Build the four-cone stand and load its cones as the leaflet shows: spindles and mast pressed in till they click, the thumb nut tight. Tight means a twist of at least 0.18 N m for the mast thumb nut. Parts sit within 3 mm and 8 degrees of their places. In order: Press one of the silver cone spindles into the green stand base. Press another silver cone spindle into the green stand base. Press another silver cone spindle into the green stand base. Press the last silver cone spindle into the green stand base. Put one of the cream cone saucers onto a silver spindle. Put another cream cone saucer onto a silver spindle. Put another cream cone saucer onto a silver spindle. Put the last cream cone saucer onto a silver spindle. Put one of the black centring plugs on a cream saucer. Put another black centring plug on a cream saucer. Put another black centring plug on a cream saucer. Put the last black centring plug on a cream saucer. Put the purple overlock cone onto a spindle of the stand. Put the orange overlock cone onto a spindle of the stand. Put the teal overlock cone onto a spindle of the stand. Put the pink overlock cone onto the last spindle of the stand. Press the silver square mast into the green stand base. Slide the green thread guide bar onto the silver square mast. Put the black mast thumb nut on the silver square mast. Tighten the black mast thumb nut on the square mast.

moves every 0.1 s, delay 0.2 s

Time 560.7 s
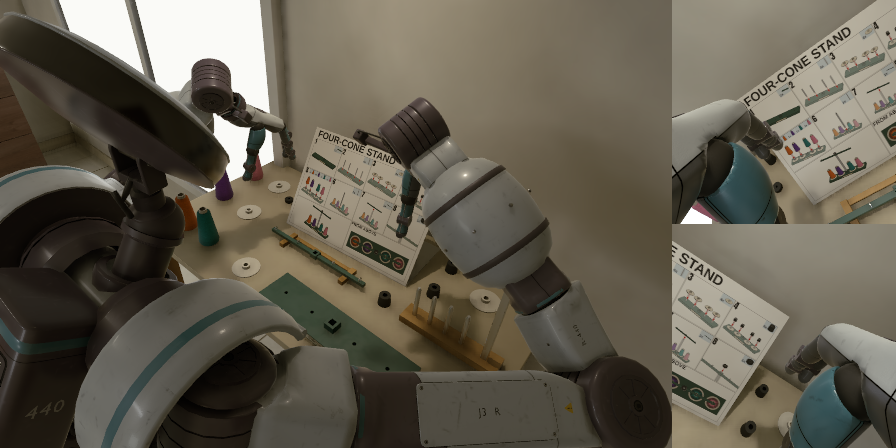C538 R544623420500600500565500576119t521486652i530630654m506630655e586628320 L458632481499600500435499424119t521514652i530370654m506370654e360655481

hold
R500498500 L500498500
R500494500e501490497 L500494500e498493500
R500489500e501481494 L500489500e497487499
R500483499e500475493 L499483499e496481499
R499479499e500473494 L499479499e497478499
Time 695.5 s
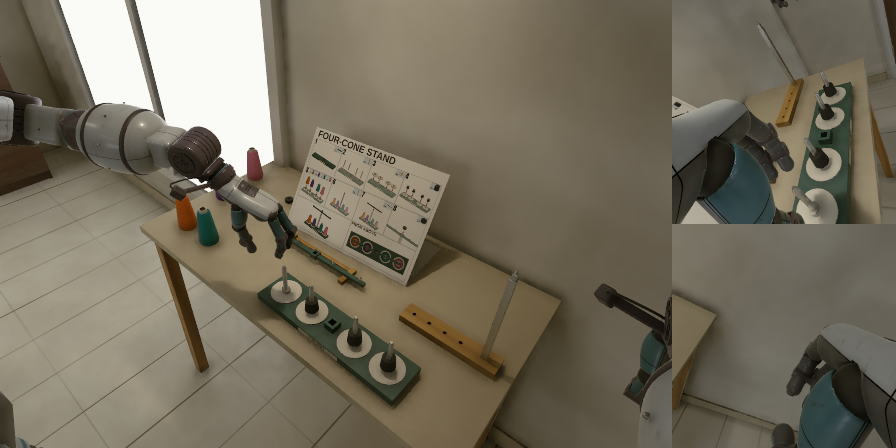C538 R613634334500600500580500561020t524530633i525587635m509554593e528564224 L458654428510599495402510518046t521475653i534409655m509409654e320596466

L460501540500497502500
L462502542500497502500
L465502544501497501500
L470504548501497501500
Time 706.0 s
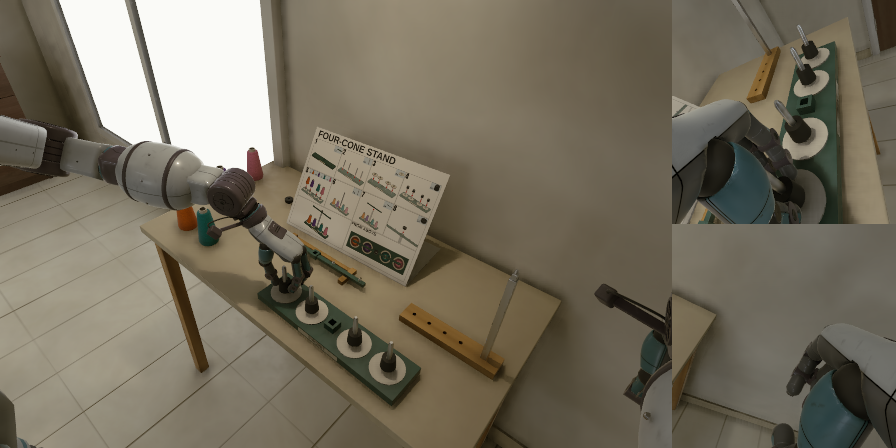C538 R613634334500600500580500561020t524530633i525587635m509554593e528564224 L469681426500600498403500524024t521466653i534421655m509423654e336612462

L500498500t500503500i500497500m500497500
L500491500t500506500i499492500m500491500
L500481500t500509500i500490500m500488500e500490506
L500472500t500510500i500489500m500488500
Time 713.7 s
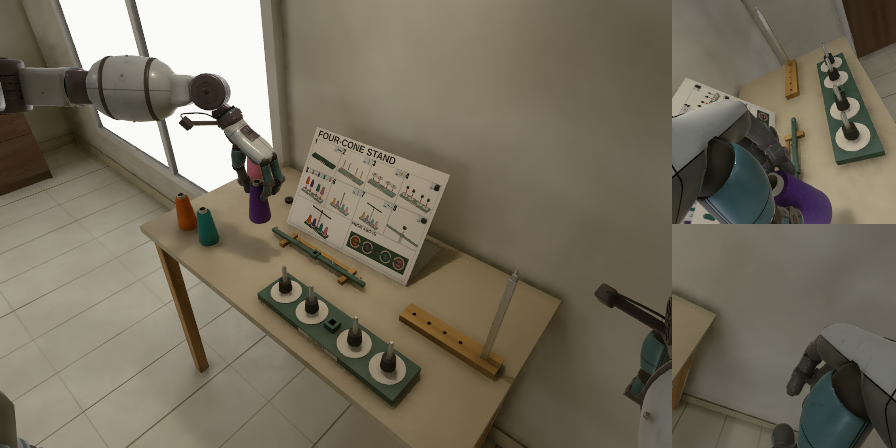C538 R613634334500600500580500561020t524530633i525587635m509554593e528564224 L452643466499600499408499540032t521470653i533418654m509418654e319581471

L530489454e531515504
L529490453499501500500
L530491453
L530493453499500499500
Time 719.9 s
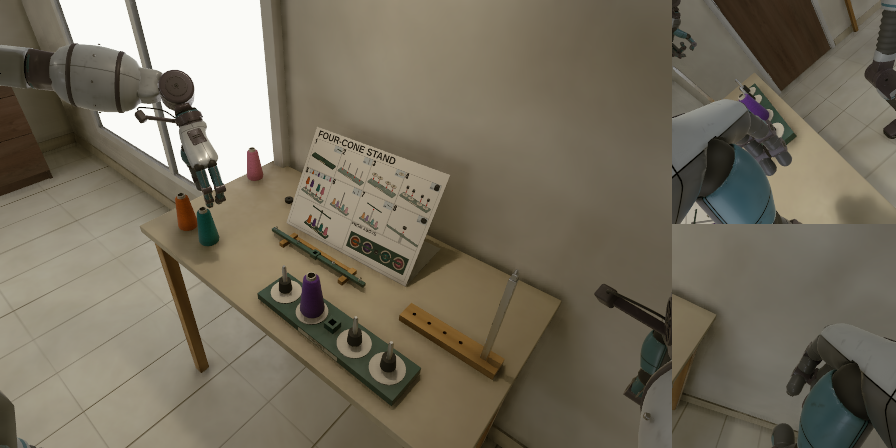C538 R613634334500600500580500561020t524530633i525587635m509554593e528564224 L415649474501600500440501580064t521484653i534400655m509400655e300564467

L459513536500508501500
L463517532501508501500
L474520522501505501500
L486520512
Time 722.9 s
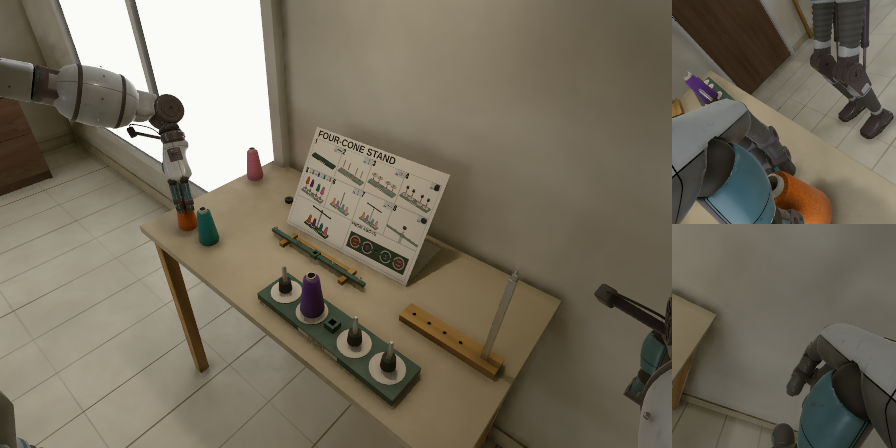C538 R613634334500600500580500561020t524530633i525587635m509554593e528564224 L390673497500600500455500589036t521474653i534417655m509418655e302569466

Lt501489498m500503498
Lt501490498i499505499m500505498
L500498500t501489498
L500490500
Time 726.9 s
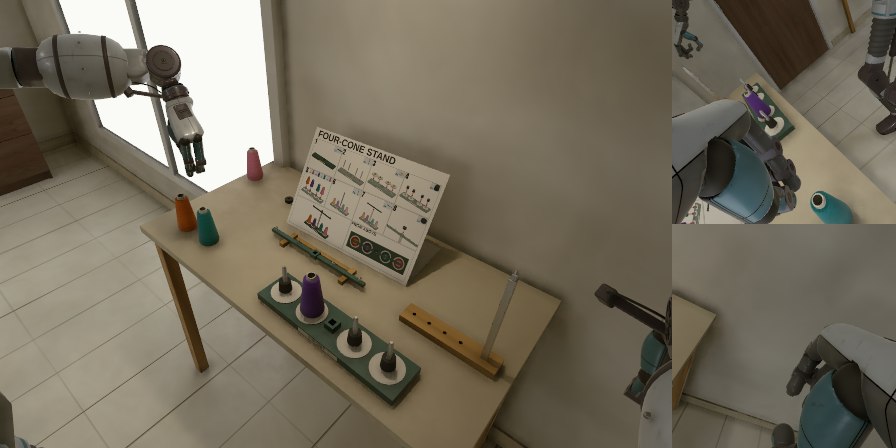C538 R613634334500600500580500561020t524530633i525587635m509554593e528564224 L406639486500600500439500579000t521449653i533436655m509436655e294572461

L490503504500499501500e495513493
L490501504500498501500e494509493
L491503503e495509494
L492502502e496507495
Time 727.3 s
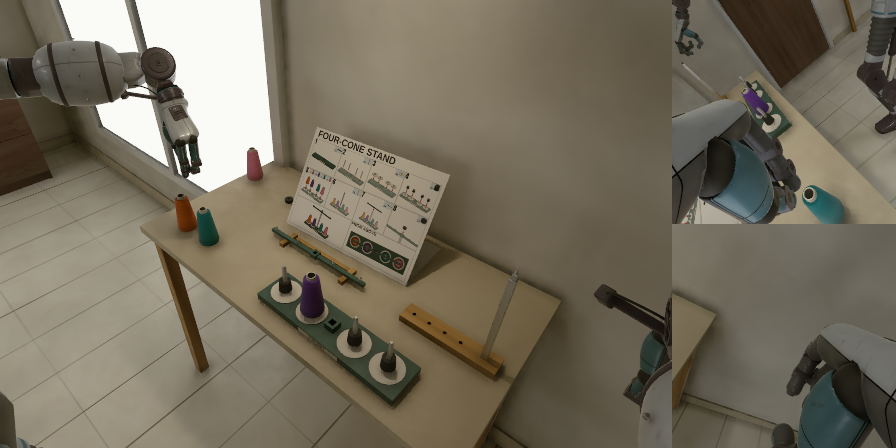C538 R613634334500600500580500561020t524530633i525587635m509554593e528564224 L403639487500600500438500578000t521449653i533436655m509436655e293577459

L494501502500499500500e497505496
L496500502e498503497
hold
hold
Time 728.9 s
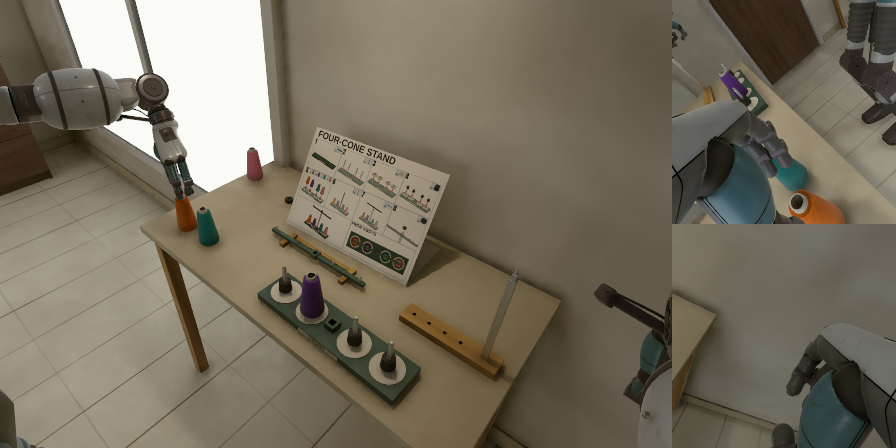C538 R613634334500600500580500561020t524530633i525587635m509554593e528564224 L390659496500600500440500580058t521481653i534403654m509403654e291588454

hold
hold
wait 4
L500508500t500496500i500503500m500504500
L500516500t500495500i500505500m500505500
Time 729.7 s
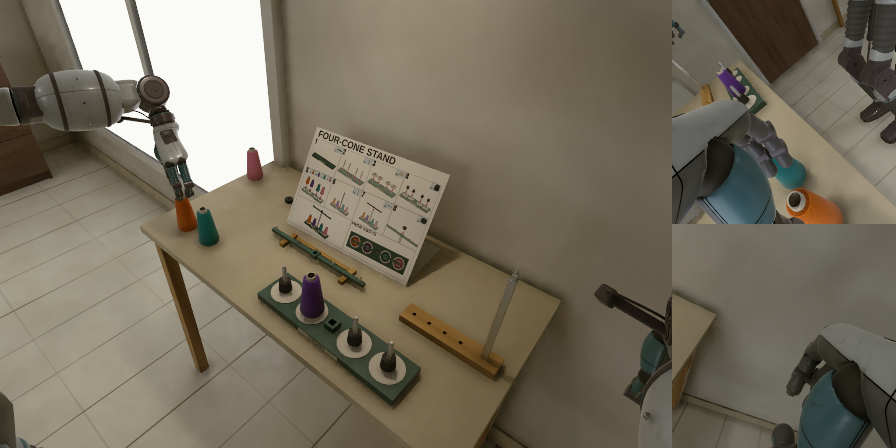C538 R613634334500600500580500561020t524530633i525587635m509554593e528564224 L390660496500600501440499580058t521482653i534403655m509403654e292588454

L501522500t500499500i500501500m500501500
L501523501500500499500t500496500i500502500m500501500e505511498
L500523500t500499500m500501500
L500519500i500501500
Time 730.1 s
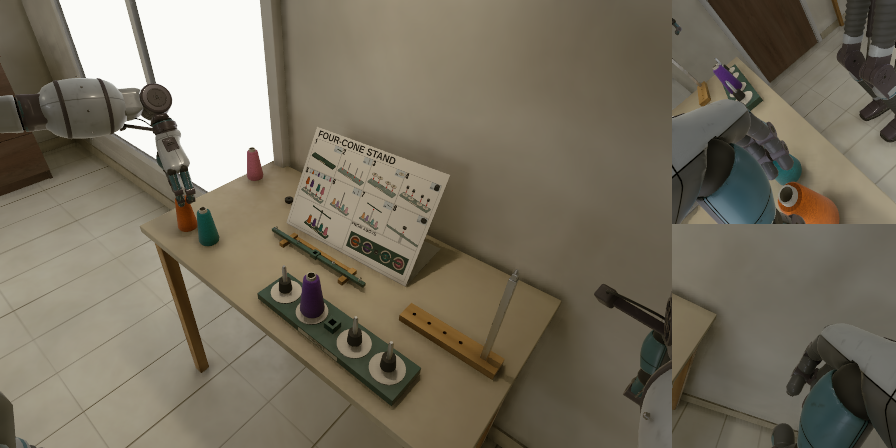C538 R613634334500600500580500561020t524530633i525587635m509554593e528564224 L390666496500600500440500580052t522478653i534406655m509406654e293592453

L500511500t500493499i499504499m499504499
Lt500499500i500501500m500501500
Lt500497500i500502500m500502500
Lt500502501i500499501m500499501
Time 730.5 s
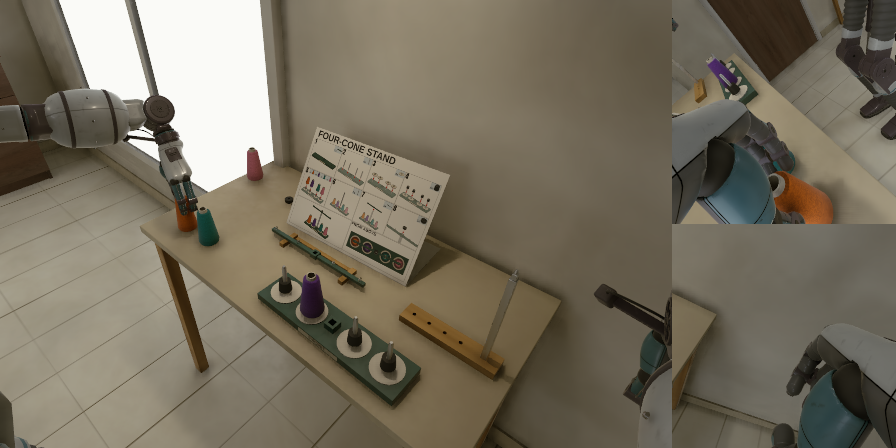C538 R613634334500600500580500561020t524530633i525587635m509554593e528564224 L390673496501600500440500580044t522474653i533409654m509409654e294596452

Lt500500501i500501500m500501500
L499501500t500497500i500504500m500504500
Lt500494500i500505500m500505500
L499501499t500494500i500505500m500505500
Lt500501500i500505500m500505500
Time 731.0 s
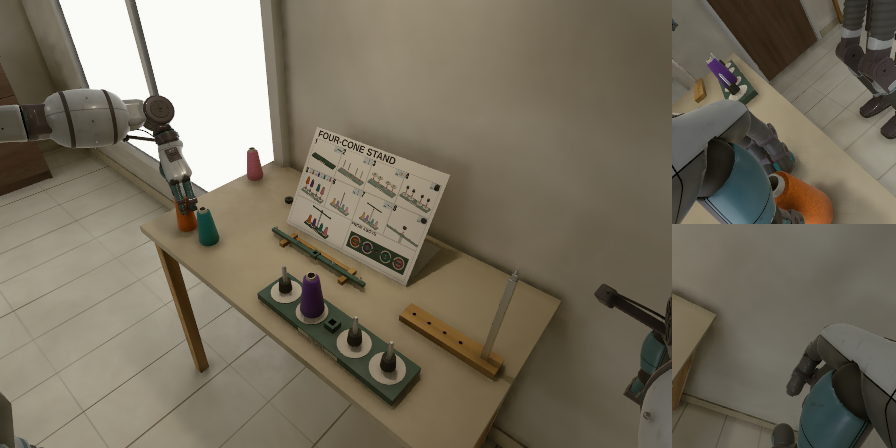C538 R613634334500600500580500561020t524530633i525587635m509554593e528564224 L390673496500600500440500580041t522473653i534411655m509412654e294596452

Lt500502500i500501500m500505500
Lt500498500m500500499
Lt501489498i500503499m500501499
Lt501484497i499506499m500503499
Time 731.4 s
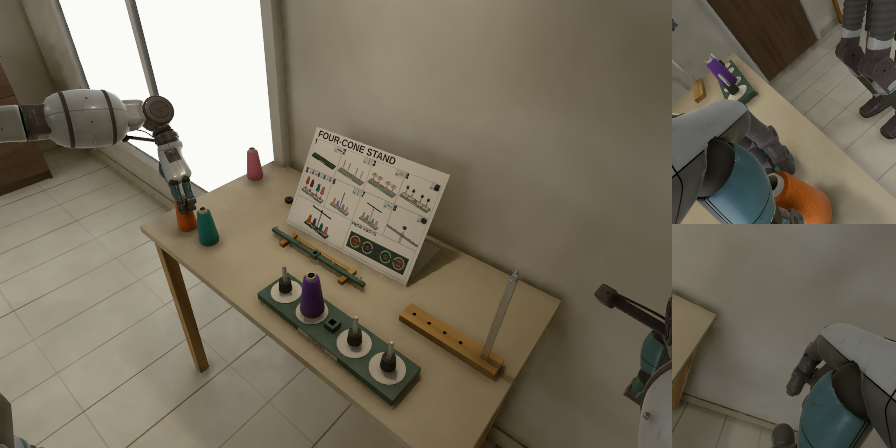C538 R613634334500600500580500561020t524530633i525587635m509554593e528564224 L390673496500600500440500580036t521473654i534415655m509417655e294596452

Lt501488498i499505499
Lt501489498i499506499m500505499
Lm500506498
L500499500t501488497
L500491500i499507498
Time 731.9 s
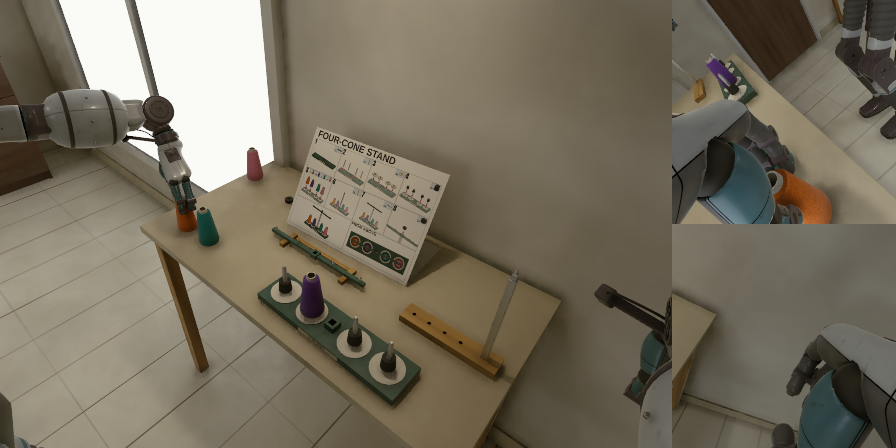C538 R613634334500600500580500561020t524530633i525587635m509554593e528564224 L390673496500600500440500580033t521469653i533415655m509416655e294596452

L501480500
L502465499499497500500t501487497
L503454497499493500500t501486497
L506449494500491500500t501484496i499508498m499507497
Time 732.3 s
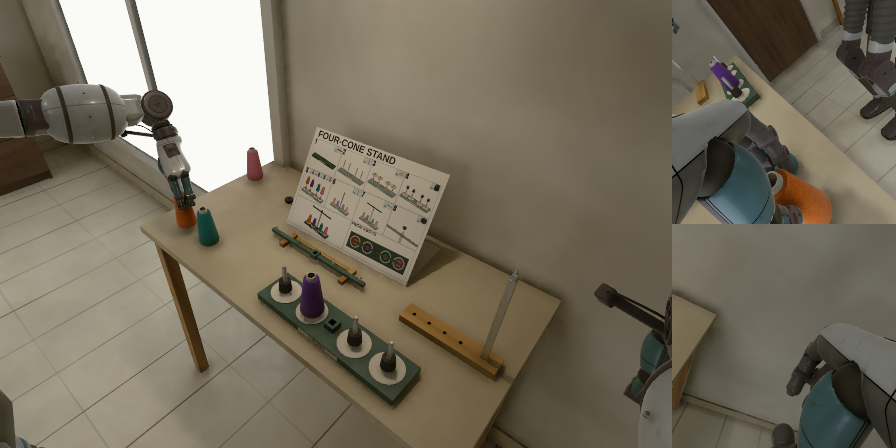C538 R613634334500600500580500561020t524530633i525587635m509554593e528564224 L390668496500600500440500580033t521469653i533415654m509416654e293594452

L511448490500490500500
L518451485499489500500
L524456480499489500500m500507498e496487502
L531464474499489500500e499488504
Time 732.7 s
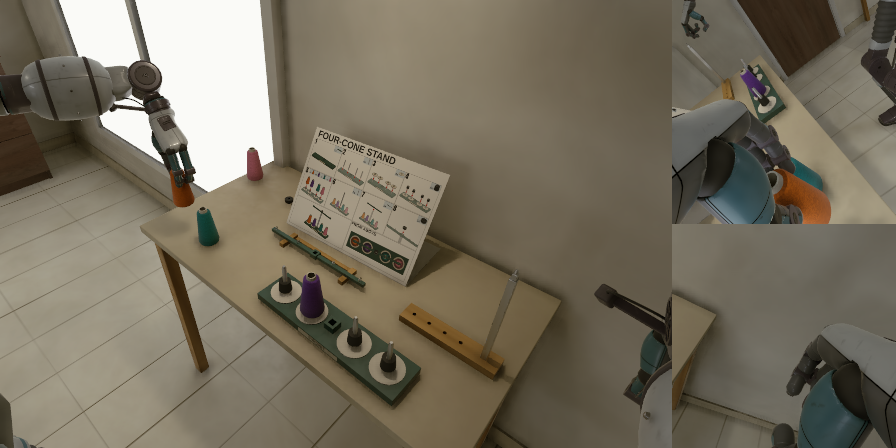C538 R613634334500600500580500561020t524530633i525587635m509554593e528564224 L394646492500600500430500571032t521469653i533415654m509417654e288584453

L536472470499489500500e503487507
L539480467499490499500
L540487467499490499500
L536494470499491499500
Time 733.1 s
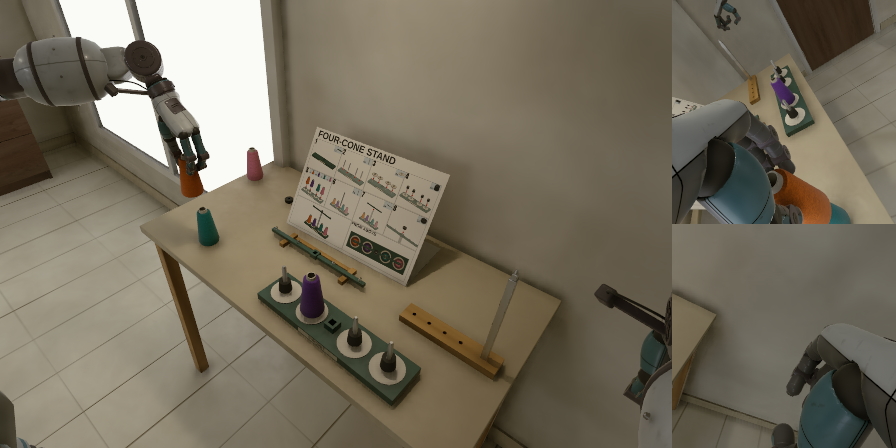C538 R613634334500600500580500561020t524530633i525587635m509554593e528564224 L407632481499600500419499559032t521469653i533415654m509416654e287578455

L531497474500492499500
L529500476500493499500e511505507
L532502474499492498500e516538501
L536504471499491498500e522553499
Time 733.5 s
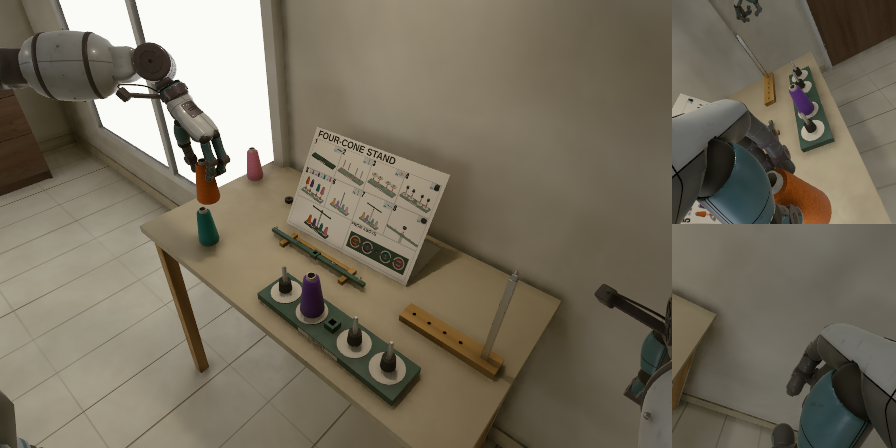C538 R613634334500600500580500561020t524530633i525587635m509554593e528564224 L421630468498600499412499548032t522469653i533415654m509416654e291570460

L539506468500490499500e528549500
L542505467500490500500
L542508464500490500500
L542511464500489499500
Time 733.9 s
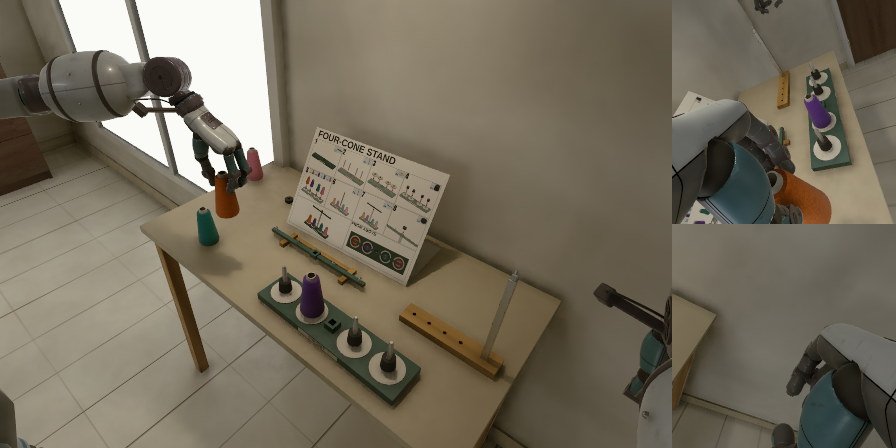C538 R613634334500600500580500561020t524530633i525587635m509554593e528564224 L436631455499600498407499536032t522468653i533415654m509416654e300587460

L542511464500489499500
L541511464500489499500
L540512465500490500500
L539514466500490500500
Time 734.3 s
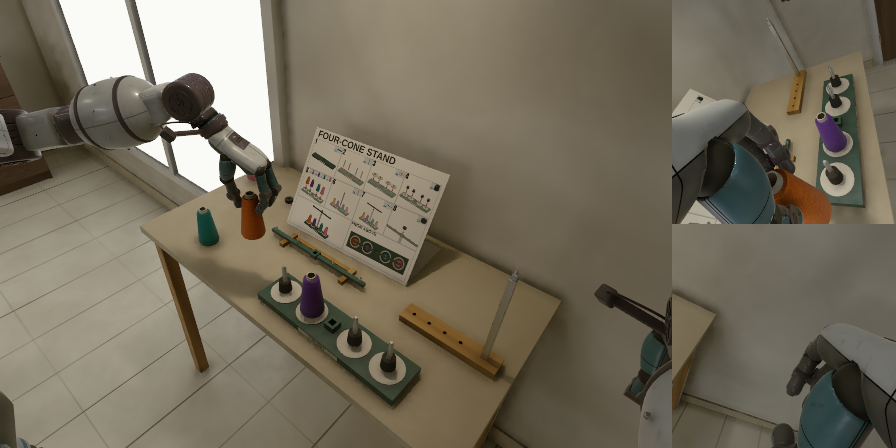C538 R613634334500600500580500561020t524530633i525587635m509554593e528564224 L453636440499600497402499521032t522468653i533415654m509416654e317605460

L533514472500492499500
L523513480e525525487
L512509490
hold
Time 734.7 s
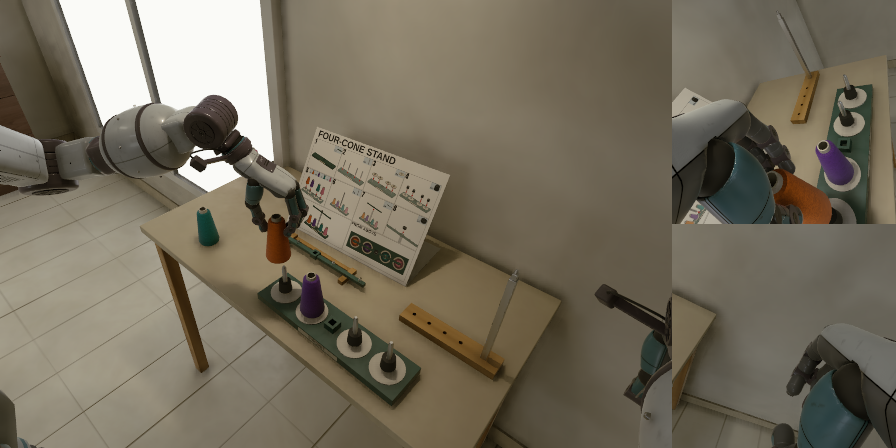C538 R613634334500600500580500561020t524530633i525587635m509554593e528564224 L468641427499600497400499508032t522468653i533415654m509416654e336621455

L500501500
hold
hold
hold
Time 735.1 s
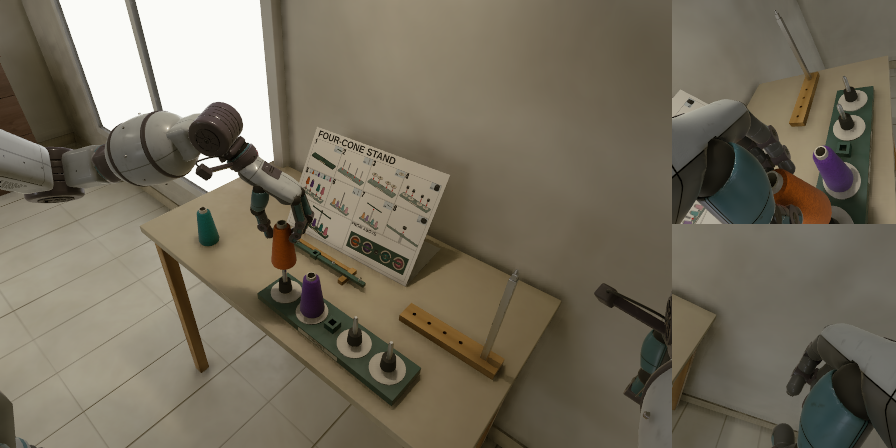C538 R613634334500600500580500561020t524530633i525587635m509554593e528564224 L470643426500600497400500508032t522468653i533415654m509416654e340625453

L498502500502500500500
L497505501503500499500
L497508501
L498510500
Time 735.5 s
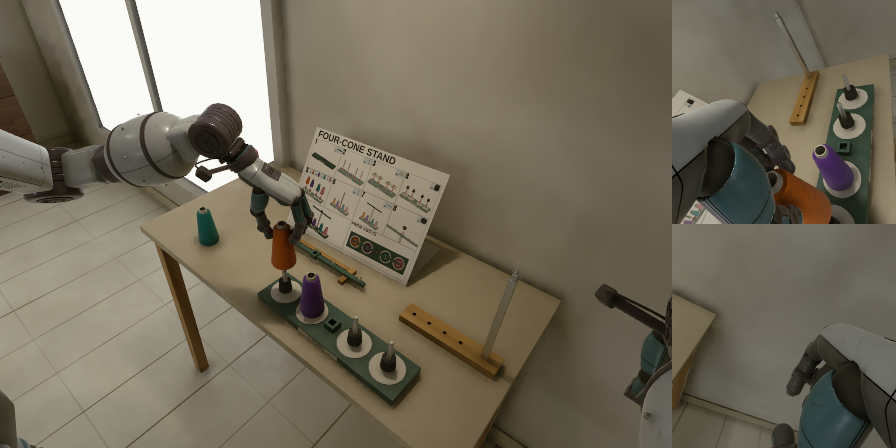C538 R613634334500600500580500561020t524530633i525587635m509554593e528564224 L470644426500600499400500508032t522468653i533415654m509416654e339625453

L500514500
L501517500
L500522500
L500527500
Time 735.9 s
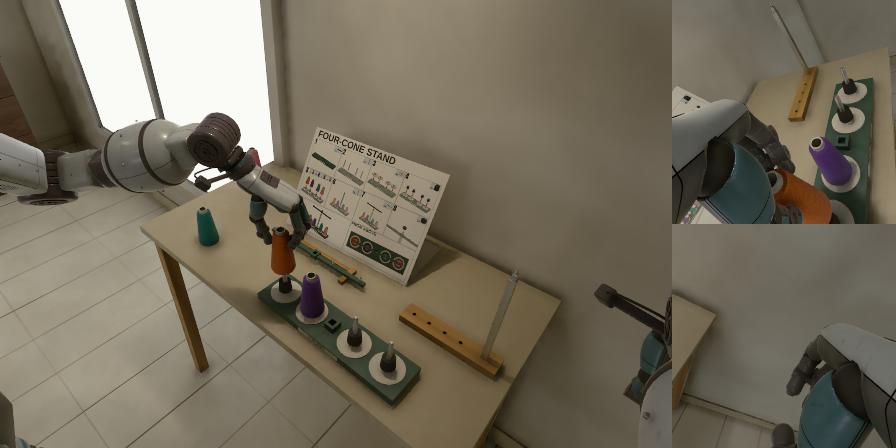C538 R613634334500600500580500561020t524530633i525587635m509554593e528564224 L469649426501600500400501508032t522468653i533415654m509416654e337626452

L500530500
L500530500
L499526500
L500520500
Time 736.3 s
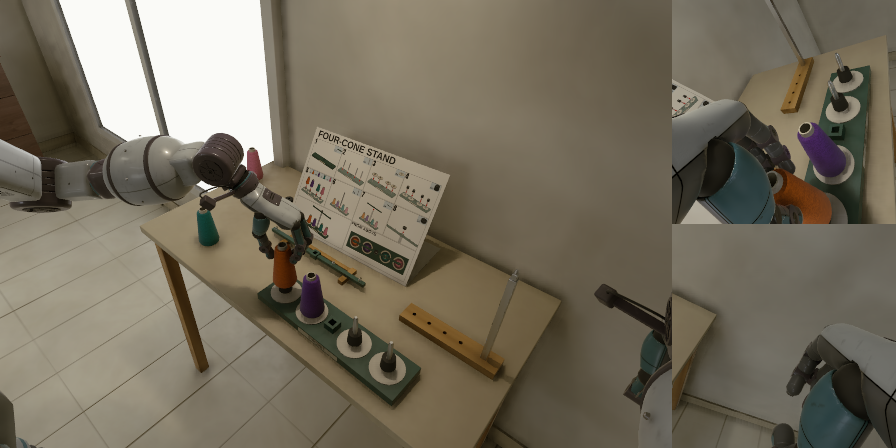C538 R613634334500600500580500561020t524530633i525587635m509554593e528564224 L469660426500600500400500508032t522468653i533415654m509416654e334628449

L500511500
L500504500
hold
hold
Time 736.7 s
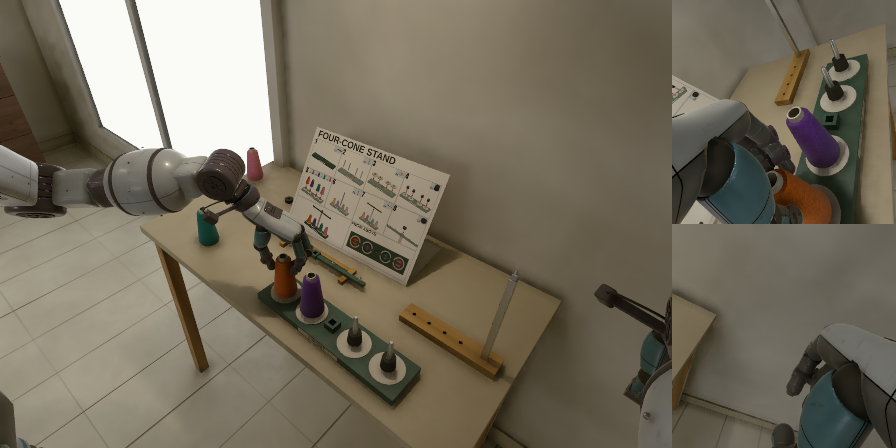C538 R613634334500600500580500561020t524530633i525587635m509554593e528564224 L469667426501600500400501508032t522469653i533415654m509417654e332630446

L500500500t500488498i499506499m500505499
Lt500496499i500502499m500502499
Lt500501500i500499500m500499500
L500500500
Li500499500m500499500
R500500500 L500498500t500501500i500499500m500499500
L500491500t500503500i500497500m500497500
L500481500t500507500i500493500m500492500
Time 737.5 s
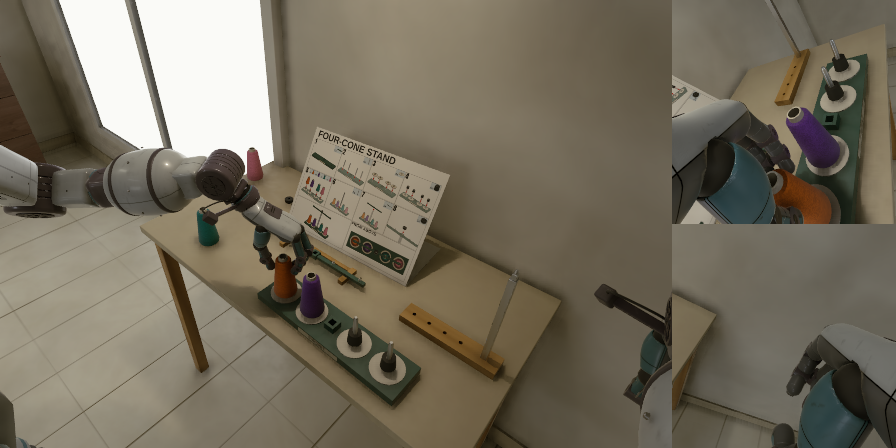C538 R613634334500600500580500561020t524530633i525587635m509554593e528564224 L469667426501600500400501508036t521470653i534413654m509415654e332630446

L499471501t500509500i500491500m500490500
L497465503t500510500i500490500m500489500
L487466511500505500500t500508500
L476470521500510500500m500496500
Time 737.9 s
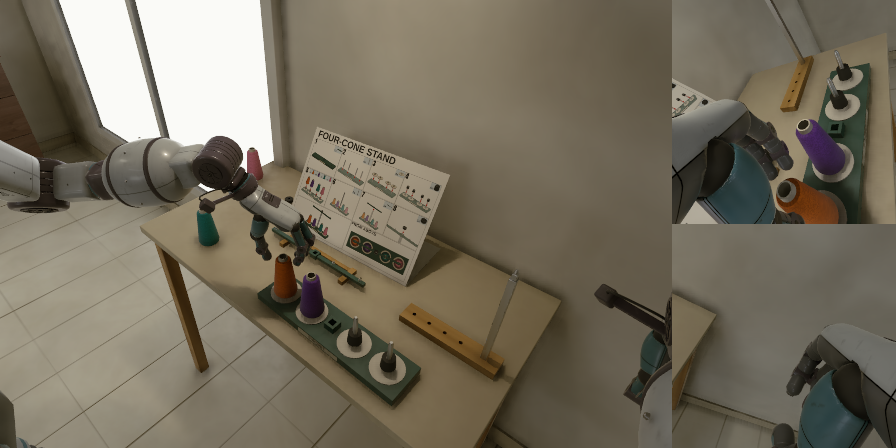C538 R613634334500600500580500561020t524530633i525587635m509554593e528564224 L469658426501600500400501508053t521478653i534405655m509406654e333629448

L466480530500512501500t500502500
L460488536499513501500
L457496538499513501500
L457499538499513500500e457455507
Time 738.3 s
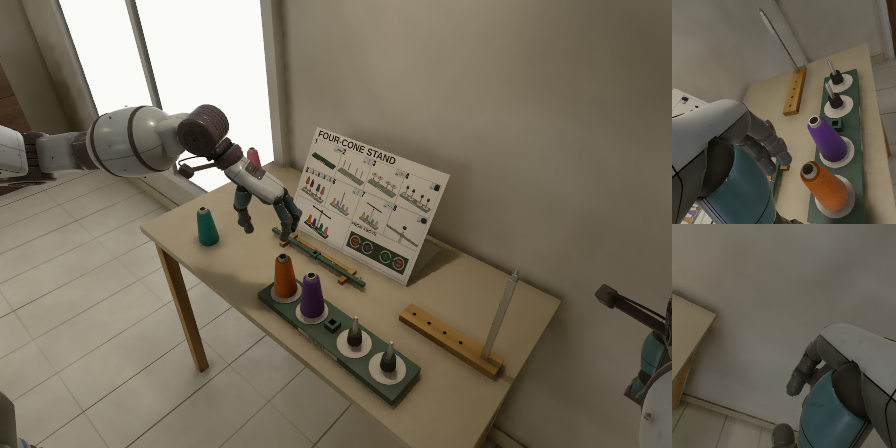C538 R613634334500600500580500561020t524530633i525587635m509554593e528564224 L458647435501600501402500521064t521484653i534400654m509400654e325616456

L457503538500513500500e461457504
L457504538500513501500e466458503
L457506539500513501500
L457508538499513501500
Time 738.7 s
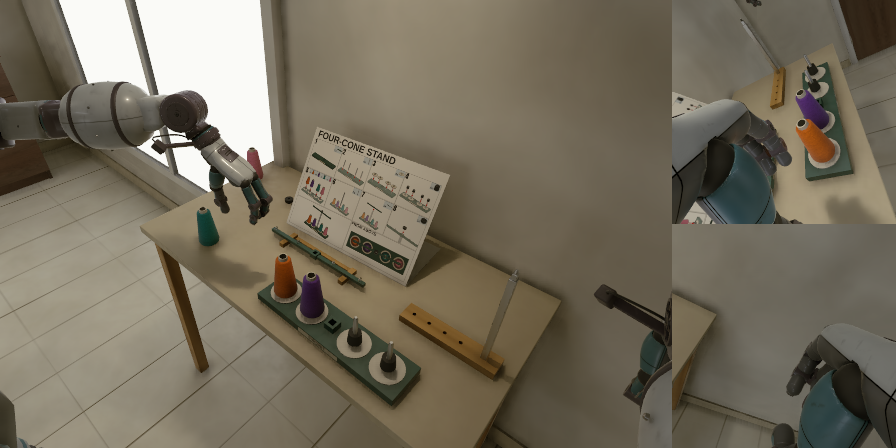C538 R613634334500600500580500561020t524530633i525587635m509554593e528564224 L438647453501600500409501542064t521484653i534400654m509400654e304592460

L457510538499513501500
L458512537500513501500
L460516535500513501500
L464520531500512502500
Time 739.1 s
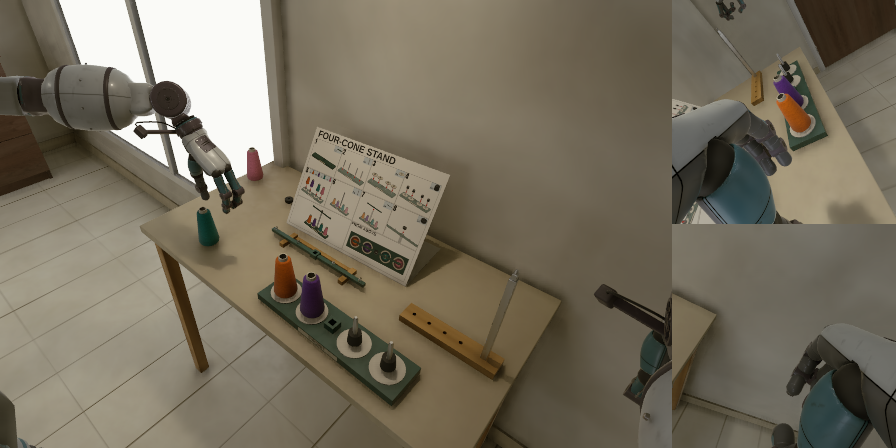C538 R613634334500600500580500561020t524530633i525587635m509554593e528564224 L423650467501600500417501556064t521484653i534400654m509400654e297581460

L474522522500508502500
L485521512500505501500
L494514505
hold
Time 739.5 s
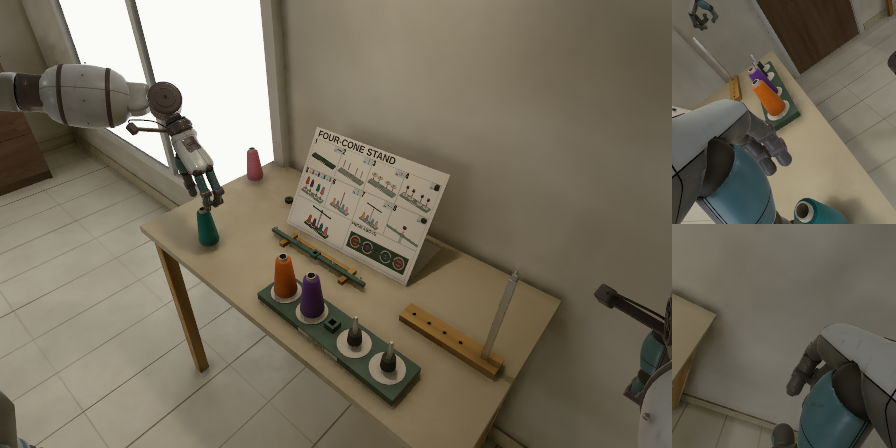C538 R613634334500600500580500561020t524530633i525587635m509554593e528564224 L411657479501600499426501568064t521484653i534400654m509400654e294577460

L500500500
hold
L500502500t500498500i500502500m500502500
L500508500t500494500i500505500m500505500
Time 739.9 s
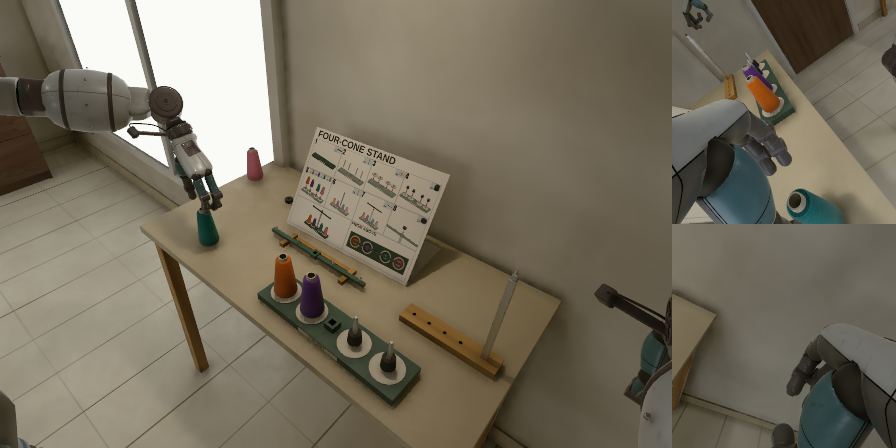C538 R613634334500600500580500561020t524530633i525587635m509554593e528564224 L410660480500600500427501569064t521484653i534400654m509400654e294580459

L500516500
L500521500501500501500t500495500i500505500m500505500
L500523501t500496500i500504500m500504500
L501522500t500499500i500501500m500501500
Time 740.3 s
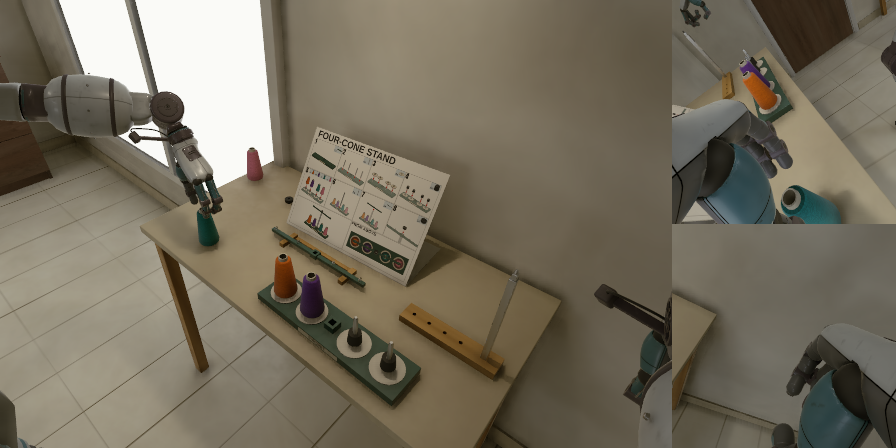C538 R613634334500600500580500561020t524530633i525587635m509554593e528564224 L410664479500600500427500569054t521479653i534405655m509405654e294582458

L500520500t500494499i500503499m500503499
L500512500t500499500i500501500m500501500
Lt500496500i500502500m500502500
Lt500501501i500500501m500500501
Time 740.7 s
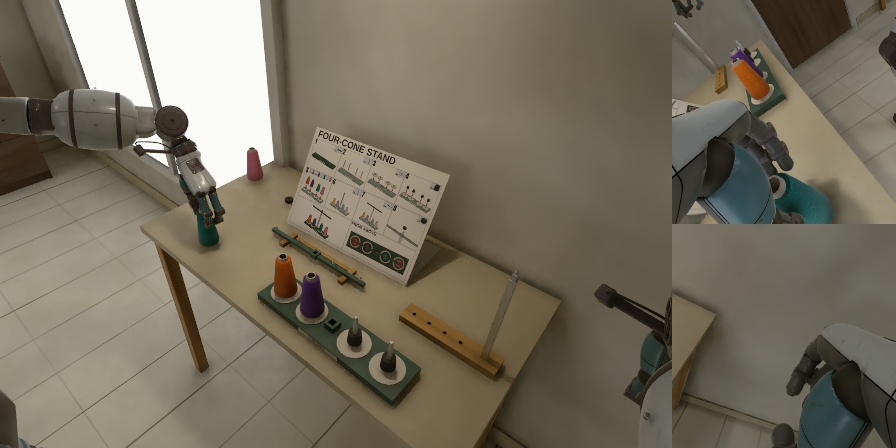C538 R613634334500600500580500561020t524530633i525587635m509554593e528564224 L410673480499600500427499569046t521475653i534409654m509408654e296589457

Lt500501500
Lt500499500i500501500m500501500
L500501500t500495500i500505500m500505500
Li500506500m500505500
Lt500499500i500505500m500505500
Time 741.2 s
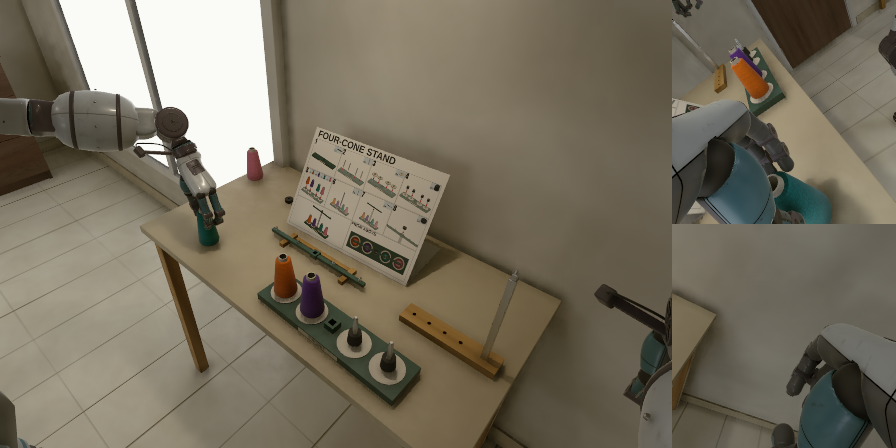C538 R613634334500600500580500561020t524530633i525587635m509554593e528564224 L410673480499600501427499569046t521475653i534409655m509409655e296590457

Lt500502500i500506500m500505500
Li500506500m500505500
Li500506500m500505500
Li500500499m500505500
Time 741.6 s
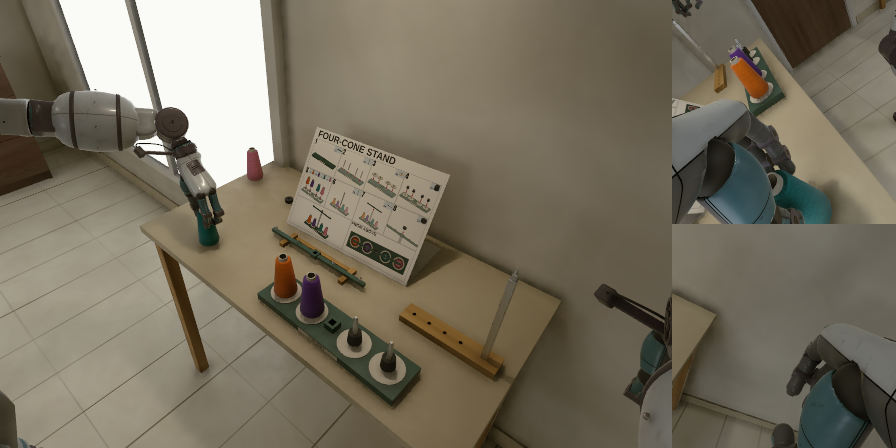C538 R613634334500600500580500561020t524530633i525587635m509554593e528564224 L410673480499600501427499569037t521473653i534416655m509415655e296590457

Lm500505500
Lt501492499i499505499m500502499
L500499500t501486498i499508499m500503498
L500493499t500490498i500506499m500502498
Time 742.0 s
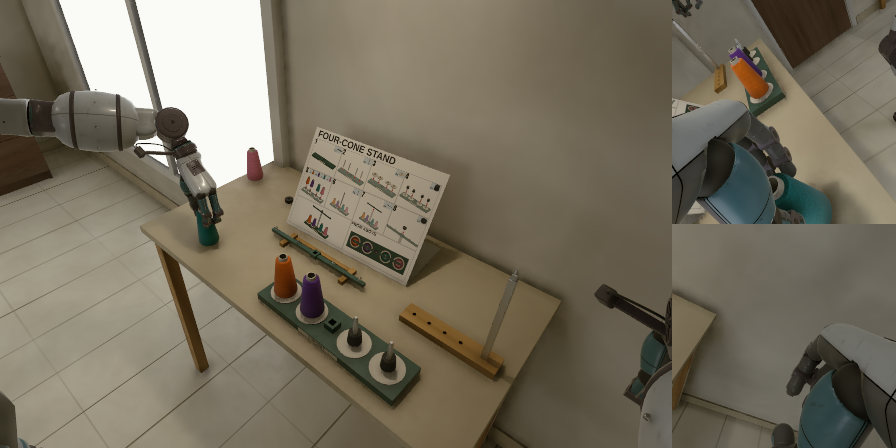C538 R613634334500600500580500561020t524530633i525587635m509554593e528564224 L410673480499600501427499569035t521475654i534418654m509420655e296590457

L502484495t500489498m500504498
L507478484500498500500t501488498i499507499m500505498
L513476471500496500500t501487498
L518476461500494500500t502486497i498508498m500506498
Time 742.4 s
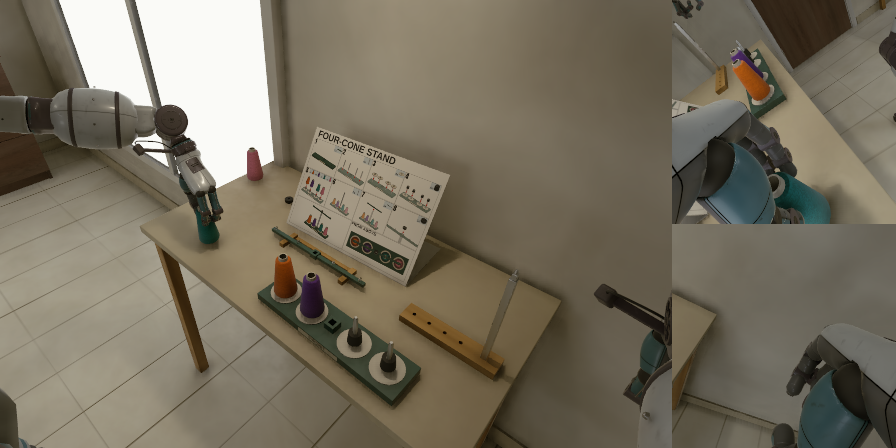C538 R613634334500600500580500561020t524530633i525587635m509554593e528564224 L410670479499600501427499569033t521473653i534420655m509419654e296587457

L522476457499493500500t502484496i498509497m500507497e498486503
L525477456499493500500t502483496m500508497
L528478457499493499500
L530480456499493499500
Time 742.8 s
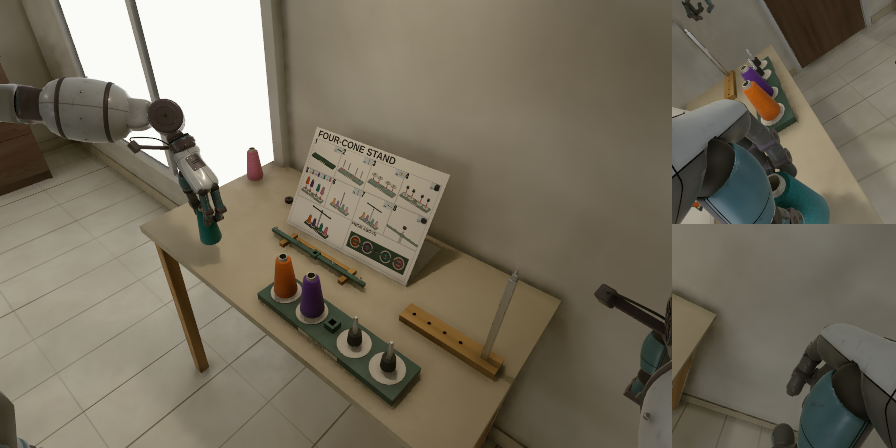C538 R613634333500600500580500561020t524530633i525587635m509554593e528564224 L417660464499600501422498563032t521472653i534420655m509420654e294581458

L531480457499493499500
L532480459499492499500
L533481460499492500500
L536481461499493500500
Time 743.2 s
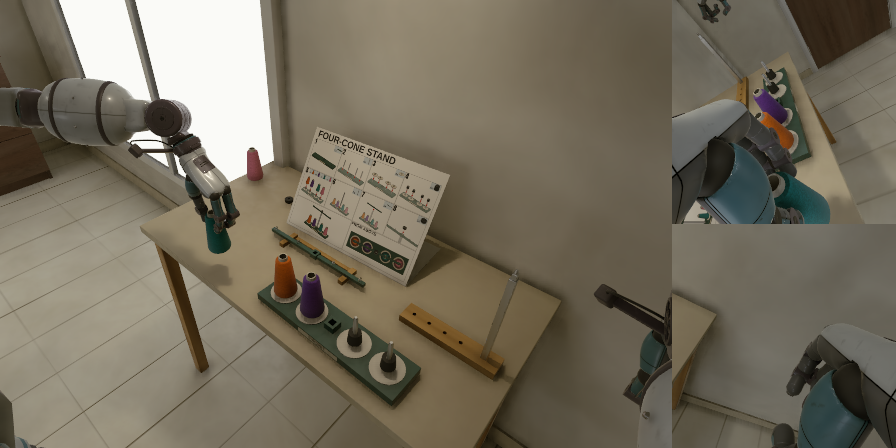C538 R613634334500600500580500561020t524530633i525587635m509554593e528564224 L430651444499600500415499553032t521472653i534420655m509420654e300590459

L538481462499493499500
L538482463500493499500
L539482464500493499500
L541483465499492499500
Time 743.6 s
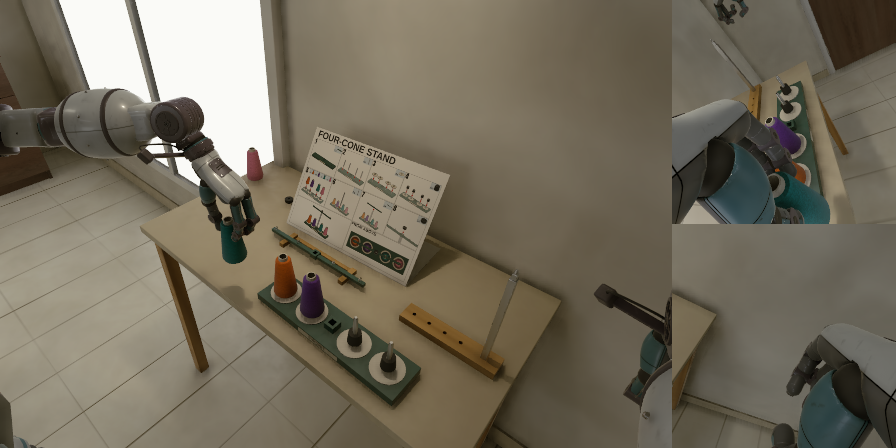C538 R613634334500600500580500561020t524530633i525587635m509554593e528564224 L443644429498600499411499545032t521472653i534420655m509420654e312602459

L542484467499492500500
L543485468500493500500
L545485470500493500500e568529490
L547487471500493499500
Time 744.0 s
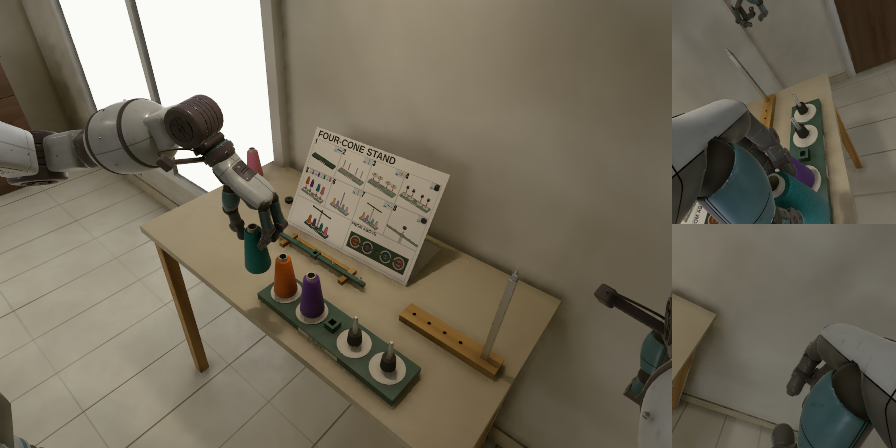C538 R613634334500600500580500561020t524530633i525587635m509554593e528564224 L460637414498600498406499534032t521472653i534420655m509420654e335618457

L547489472500493499500
L548491474500493500500
L549494476500493500500
L551500478500492499500
